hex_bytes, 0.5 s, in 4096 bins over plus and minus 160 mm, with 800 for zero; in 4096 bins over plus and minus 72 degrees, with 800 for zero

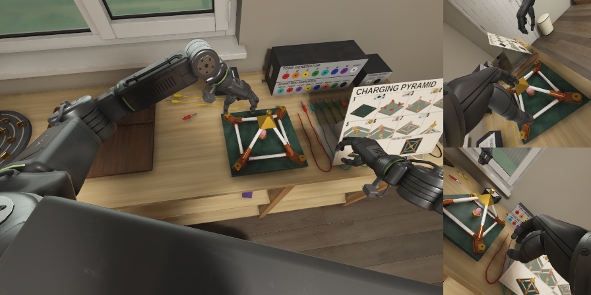R 355 501 266, -8 94 33, -20 -34 92, 20, tips 12 23 104, 20 56 105, 6 55 105, -8 34 56, -18 33 50. L 54 456 394, 1 100 1, -99 1 -11, 69, tips 13 2 104, 20 -80 106, 5 -80 106, -8 -33 55, -18 -33 50. Base. Head 12 60. Camera 695, 0 87 50, 100 0 0

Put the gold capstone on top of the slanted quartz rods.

8058007FE800800800C0480080080080080080080080080080080080080080080085792A840800800800223800800800800800800800800800800800800800800800800800800800800
